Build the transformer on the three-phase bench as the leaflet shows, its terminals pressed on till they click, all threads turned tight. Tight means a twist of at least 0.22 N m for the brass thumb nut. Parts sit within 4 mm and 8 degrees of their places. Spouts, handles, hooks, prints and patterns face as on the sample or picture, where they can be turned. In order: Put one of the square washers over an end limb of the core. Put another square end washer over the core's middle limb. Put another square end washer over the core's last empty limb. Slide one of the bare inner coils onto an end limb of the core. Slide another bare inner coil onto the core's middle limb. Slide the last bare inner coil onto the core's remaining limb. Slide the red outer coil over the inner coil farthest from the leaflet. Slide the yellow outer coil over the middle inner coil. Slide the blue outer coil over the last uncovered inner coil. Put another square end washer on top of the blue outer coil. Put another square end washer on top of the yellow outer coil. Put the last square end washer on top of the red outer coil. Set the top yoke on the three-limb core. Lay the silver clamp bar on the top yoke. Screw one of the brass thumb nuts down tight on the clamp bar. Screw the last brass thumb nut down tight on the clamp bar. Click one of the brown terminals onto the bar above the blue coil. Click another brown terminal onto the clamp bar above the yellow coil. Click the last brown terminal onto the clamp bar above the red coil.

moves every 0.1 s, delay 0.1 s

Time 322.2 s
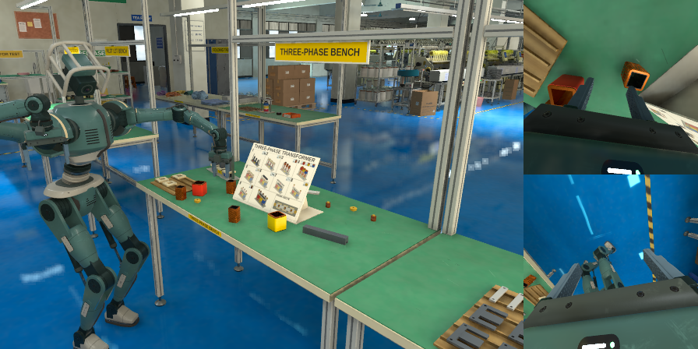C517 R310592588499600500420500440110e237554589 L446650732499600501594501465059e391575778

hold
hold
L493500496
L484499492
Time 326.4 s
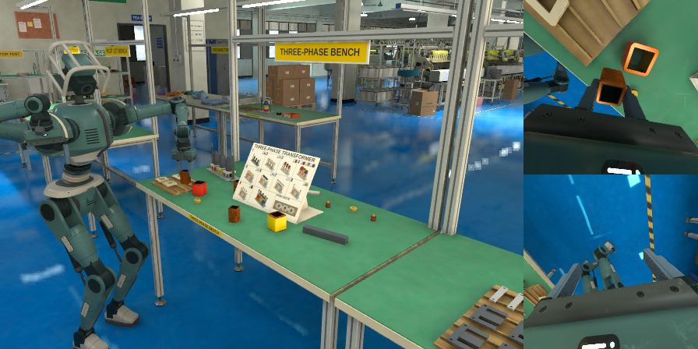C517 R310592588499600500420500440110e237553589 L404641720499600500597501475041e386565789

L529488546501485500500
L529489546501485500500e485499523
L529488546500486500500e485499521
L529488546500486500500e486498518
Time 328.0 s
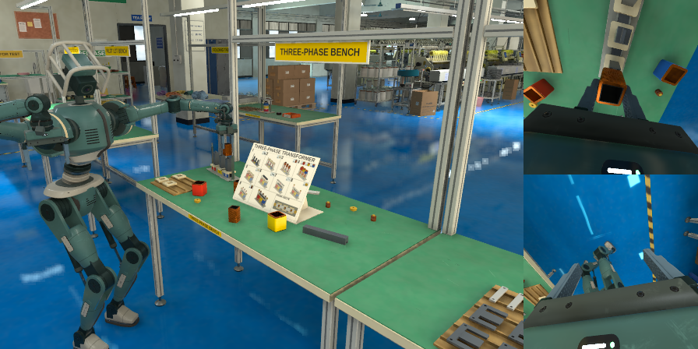C517 R310592588499600500420500440110e237554589 L451627792499600500585501552041e377566804

hold
hold
L500502499
L500504498
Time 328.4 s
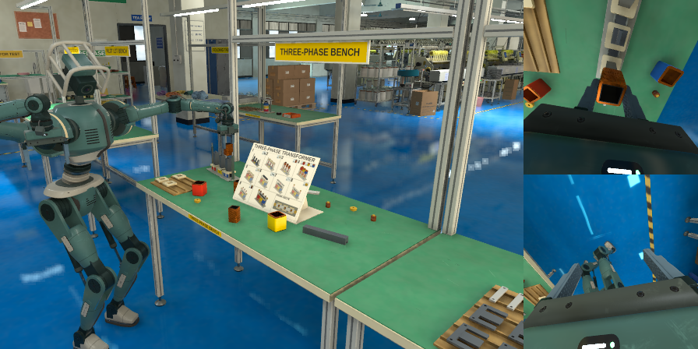C517 R310592588499600500420500440110e237554589 L451627793499600501585501553041e378566803

L500507499
L500509499
L500516500
L500523500
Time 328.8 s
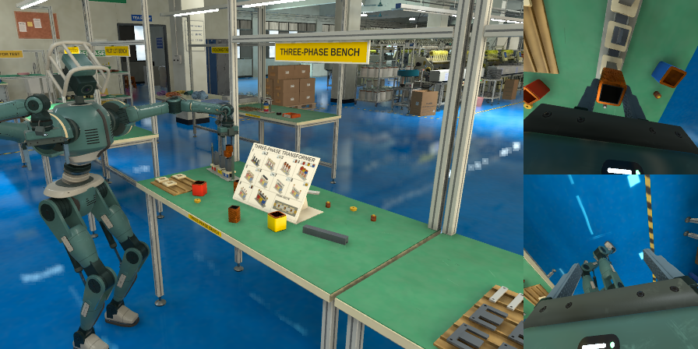C517 R310592588499600500420500440110e237554589 L451630792499600501585501553041e378568803

L500529500
L499532500
L499532500
L500529500
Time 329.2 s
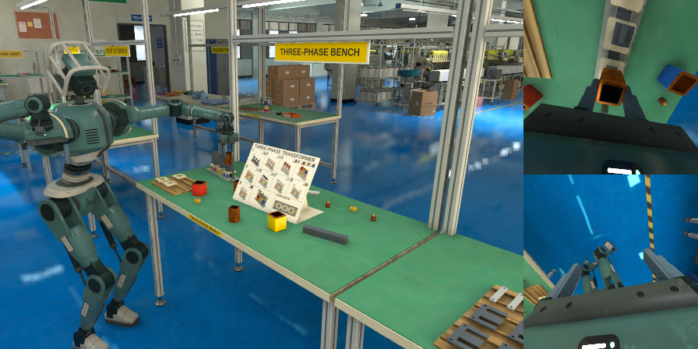C517 R310592588499600500420500440110e237554589 L451641792498600501585501553041e379572803

L500520500
L500510500
L500503500
hold
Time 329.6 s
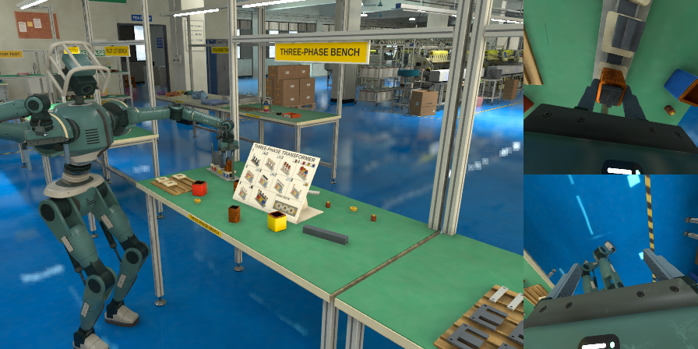C517 R310592588499600500420500440110e237554589 L451650792499600500585501553041e380576802

L500501500500500500500
hold
L500501500500500500512
hold
hold
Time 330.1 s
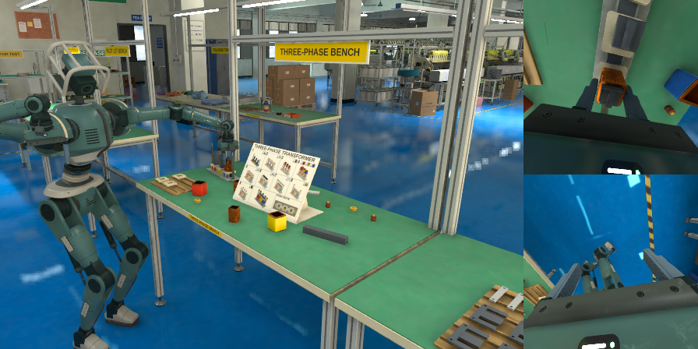C517 R310592588499600500420500440110e237554589 L451651792499600500585501553049e380576802

hold
L500499500
L500492500
L500482499
L499468495500501500500
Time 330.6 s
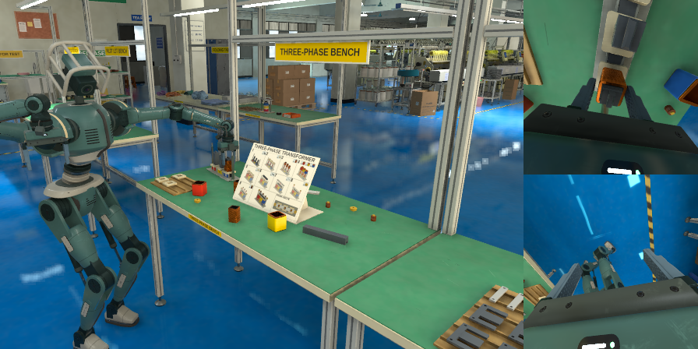C517 R310592588499600500420500440110e237554589 L451650792499600501585501553053e380575802

L499458490500502500506
L499455481500504500500
L499460473500506500500e501480495
L498472463500508500500
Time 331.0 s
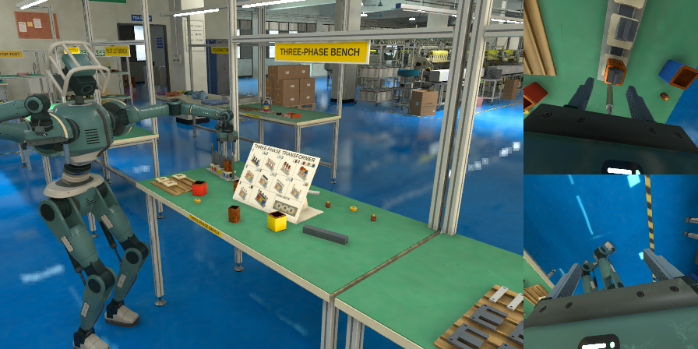C517 R310592588499600500420500440110e237554589 L451634788499600500586501550059e378570803

L498486457500509500500
L497501452500510501500
L497512451500511501500
L497519450500511500500
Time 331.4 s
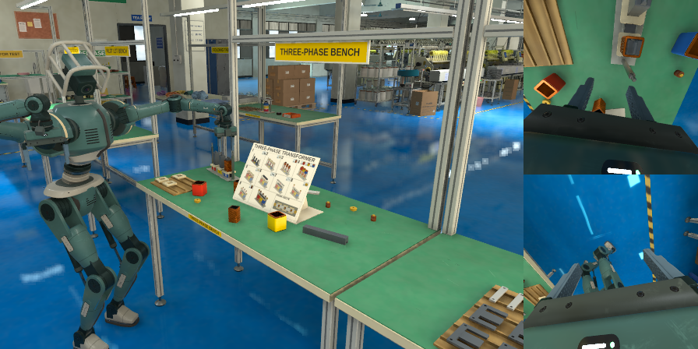C517 R310592588499600500420500440110e237553589 L450627771499600501592501539059e381565799

L497522451500511500500
L498523451499510500500
L498523451499510500500
L497523451500510500500e512506470
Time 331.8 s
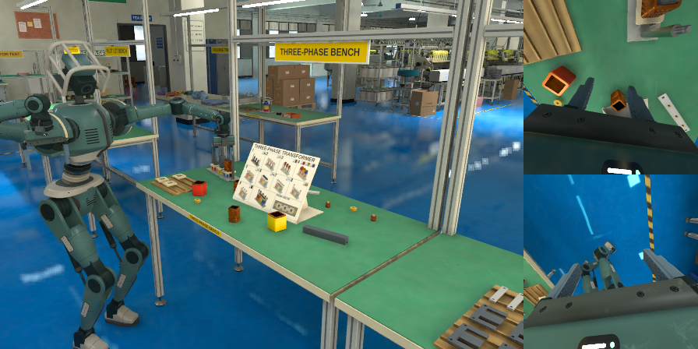C517 R310592588499600500420500440110e237553589 L448636750499600501597501524059e386568789

L497522452500511500500
L497522453500510500500
L497521456500509500500
L498516465499507499500
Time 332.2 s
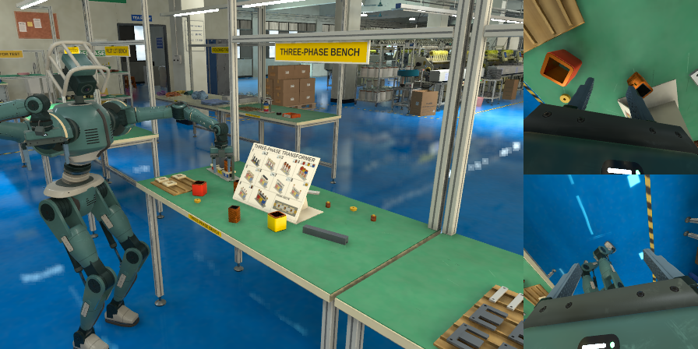C517 R310592588499600500420500440110e237553589 L447645730498600501600502509059e391571776

L499510476499505499500
L500505489500503500500
hold
hold
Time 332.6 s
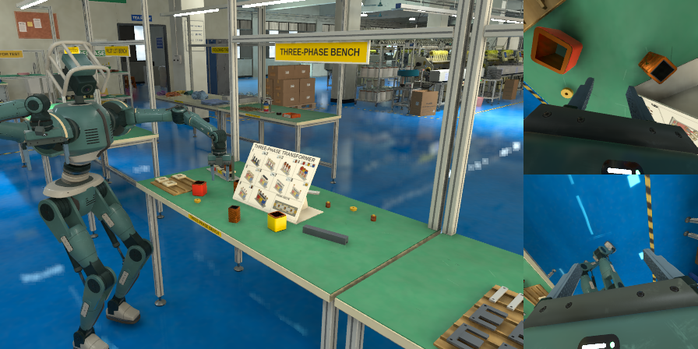C517 R310592588499600500420500440110e237553589 L446650719499600501600501501059e393575767

hold
B503499495
B512498481
B523496462
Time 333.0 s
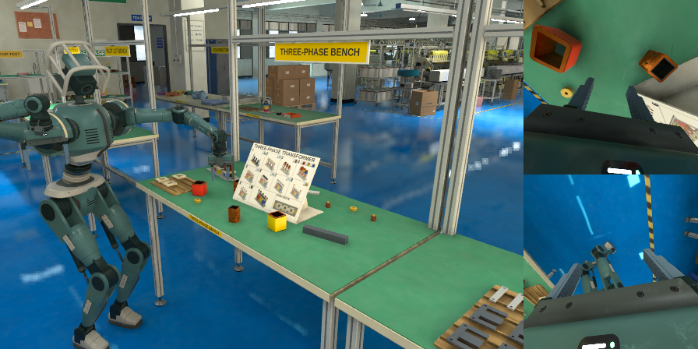C517 R309592588500600500419500441110e236553589 L447650718499600501600501500059e393575767

B532495448
B534494446
B529495454
B517497471
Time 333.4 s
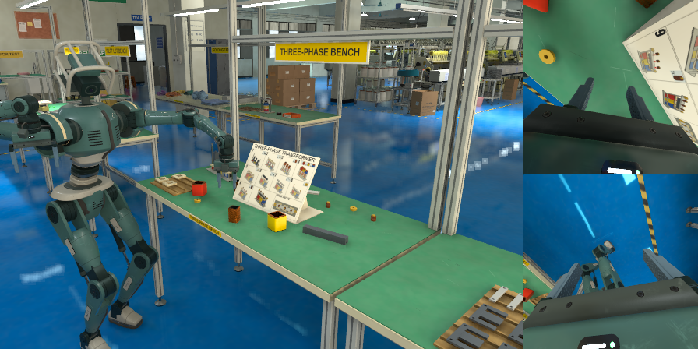C517 R304592579499600500412500453110e231553590 L458650688499600501599501486059e410575746

B508500485
B510501482
B521501466
B532500451
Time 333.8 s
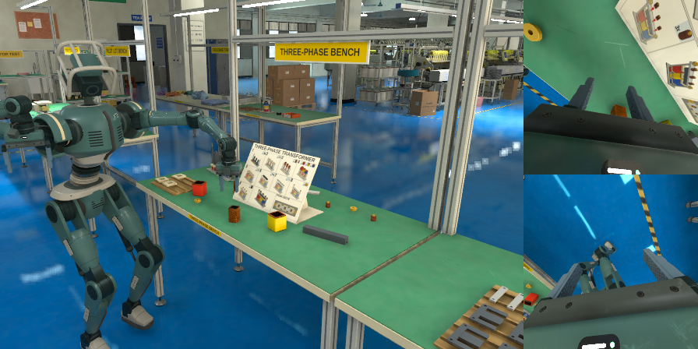C517 R300592576500600500409500459110e229553592 L461650675499600501598501480059e418575735

B536500447
B531501454
B519501470
hold
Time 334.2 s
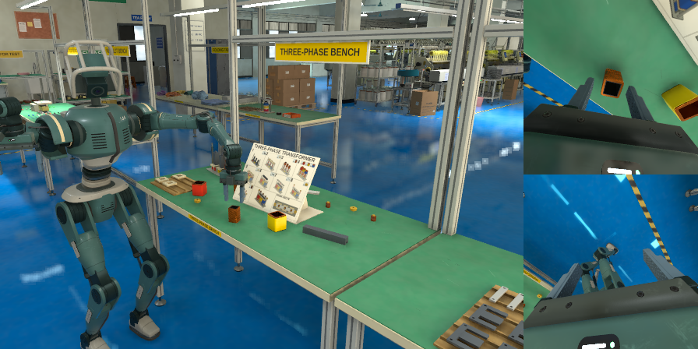C517 R295592570500600500404500472110e226553596 L468650646499600501594502466059e433575711

hold
hold
hold
hold
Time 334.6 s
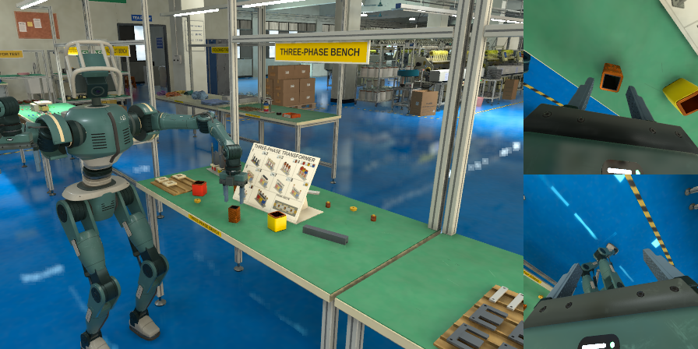C517 R294592570500600500404500473110e225553597 L468650644499600501594501466059e435575708

hold
hold
L500507499
L500515498
L500523498
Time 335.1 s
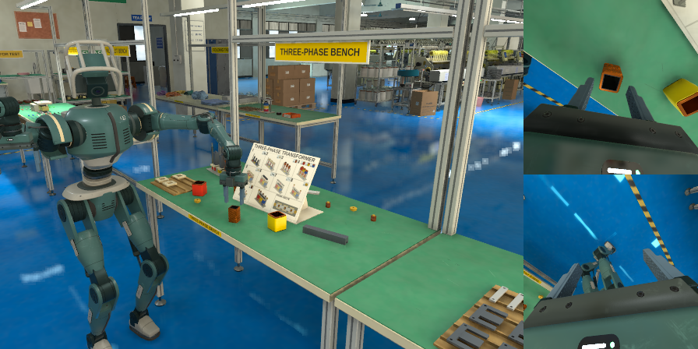C517 R294592570500600500404500473110e225553597 L468652644499600501594501466059e435575708

L500525499
L500520500
L500512500
L500505500
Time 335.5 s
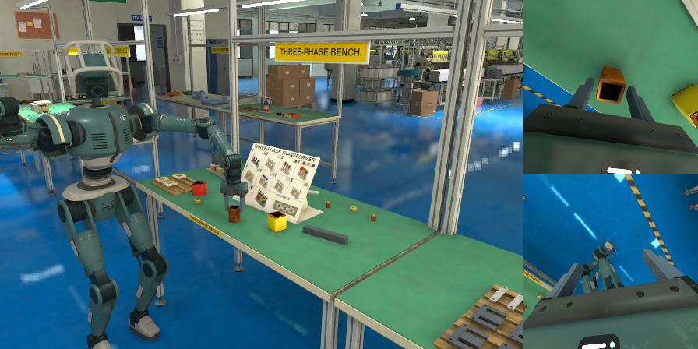C517 R294592570500600500404500473110e225553597 L468661644499600501594501466059e434580705

hold
hold
L500500500500501500476
hold
L500500500500500500500
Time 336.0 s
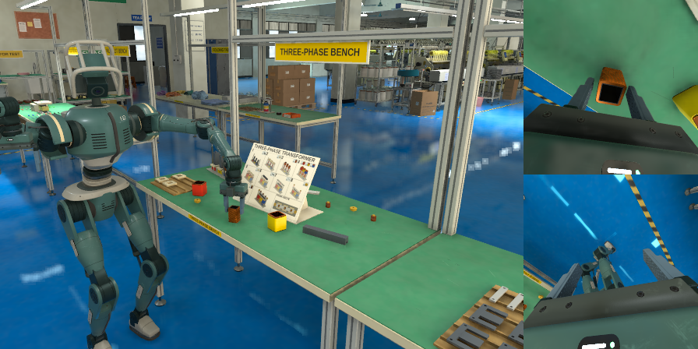C517 R294592570500600500404500473110e225553597 L468661644499600501594501465056e434581705

hold
hold
hold
L500495501500500500493
L501487501500500500504
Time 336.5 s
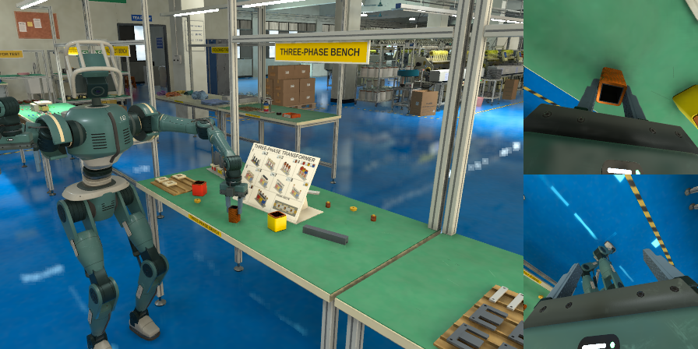C517 R294592570500600500404500473110e225553597 L468661644499600501594501465041e434581705

L502474505
L502461511500501500500
L504451517500502500500
L505449520500503500500
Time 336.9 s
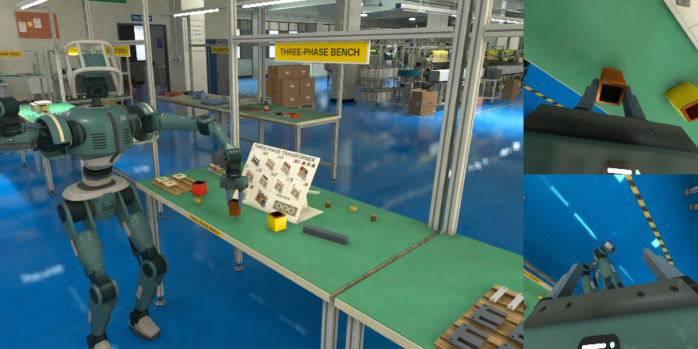C517 R294592570500600500404500473110e225553597 L468652646499600501593501465041e435576709

L505449522500503500500
L505450523500503500500
L505450523500503501500
L505451523500503501500e497477518
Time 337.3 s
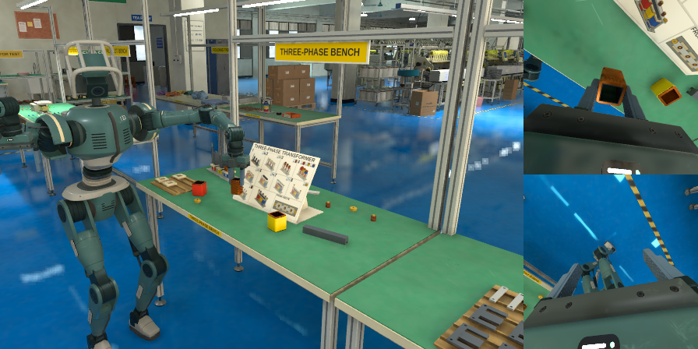C517 R294592570500600500404500473110e225553597 L471631655500600501592500460041e436566720

L506450523501503500500
L506450523501503500500
L505451523500503500500
L505452522500502500500
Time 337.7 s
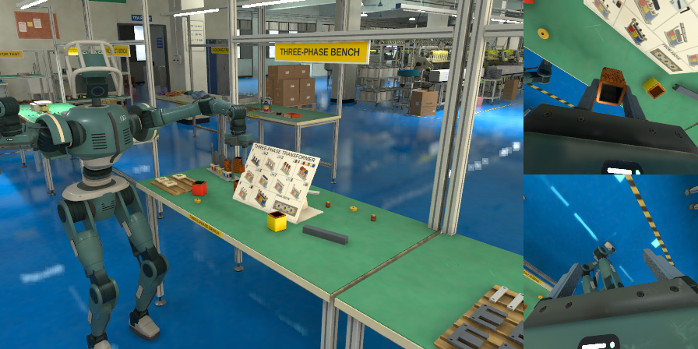C517 R294592570500600500404500473110e225554597 L473610664499600501590501456041e435557728

L504458519500502500500
L503469514
L502482508501501500500
hold
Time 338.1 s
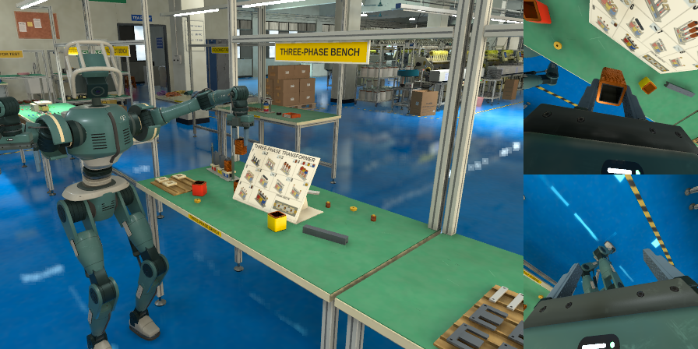C517 R294592570500600500404500473110e225554597 L475593672499600501589501454041e433551732

hold
L500500500
hold
hold
hold
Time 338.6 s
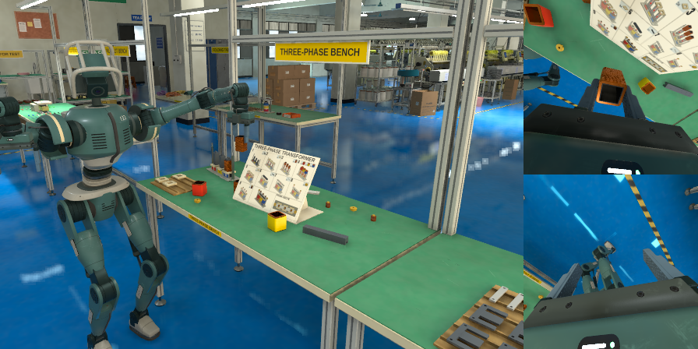C517 R294592570500600500404500473110e225554597 L476591673499600502588501453041e433551732

B501500505
B503499513
B505499523
B508498533
B510498542
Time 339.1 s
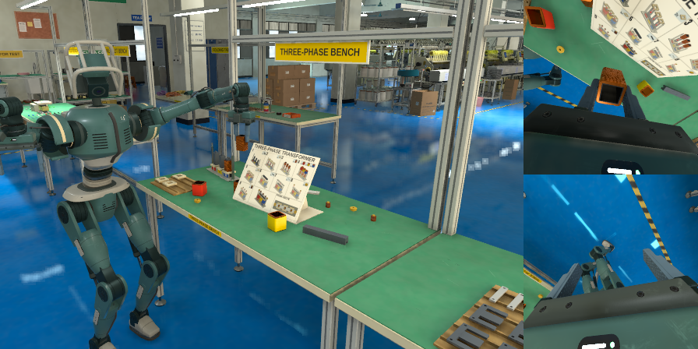C517 R299592569500600500405500470110e229554593 L477591677499600502590501456041e432551735

B512498550
B513498558
B515497565
B516497571
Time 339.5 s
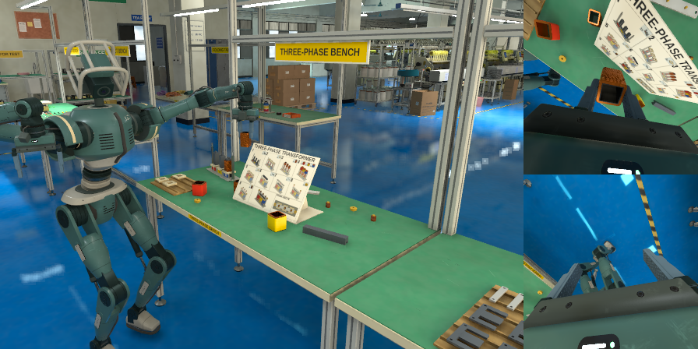C517 R319592564499600500410500457110e247554578 L480591697499600501595501470041e428551747

B518497576
B519497580
B519496582
B520497584
